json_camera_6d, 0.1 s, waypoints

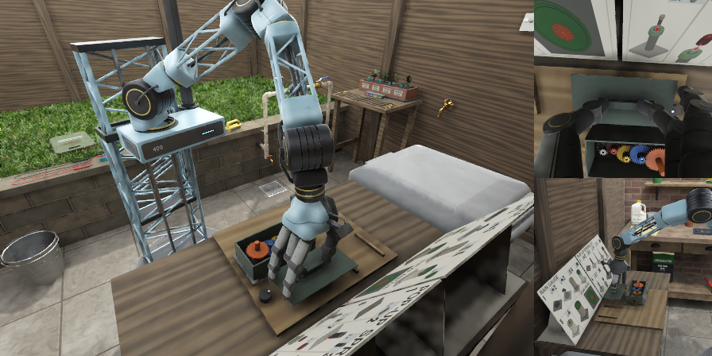R 109 193 621, 12 90 42, -85 31 -43, 45, tips 0 -36 175, 30 98 175, 0 33 178, -30 95 176. Camera 1434, -3 -85 -52
{"arm": {"position": [0.109, 0.193, 0.621], "rotation": [0.521, 0.301, -0.798, -0.845, 0.314, -0.433], "gripper": 0.045, "thumb": [0.000, -0.036, 0.175], "index": [0.030, 0.098, 0.175], "middle": [0.000, 0.033, 0.178], "ring": [-0.030, 0.095, 0.176]}}

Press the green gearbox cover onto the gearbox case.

{"arm": {"position": [0.101, 0.179, 0.616], "rotation": [0.521, 0.302, -0.798, -0.845, 0.314, -0.433], "gripper": 0.031, "thumb": [0.000, -0.029, 0.174], "index": [0.030, 0.097, 0.176], "middle": [0.000, 0.021, 0.175], "ring": [-0.030, 0.095, 0.176]}}
